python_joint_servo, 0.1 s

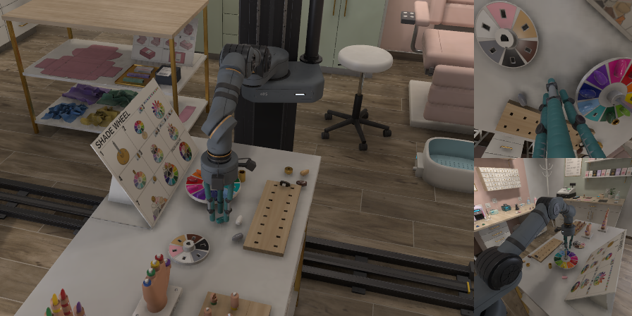R joints 26 -14 60 59 -20 72 1, 677 -172 37, 0 0 -100, -55 -84 1, 30. Torso joints 702. Base. Camera 1769 -139 985, -82 1 -57, 1 100 1
arm.servo_j([0.454, -0.243, 1.045, 1.027, -0.356, 1.261, 0.020])
arm.gripper.move(0.030)
torso.move(0.702)
base.move(0.000, 0.000, 0.000)

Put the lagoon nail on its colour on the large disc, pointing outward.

arm.servo_j([0.455, -0.246, 1.058, 1.035, -0.348, 1.234, 0.033])
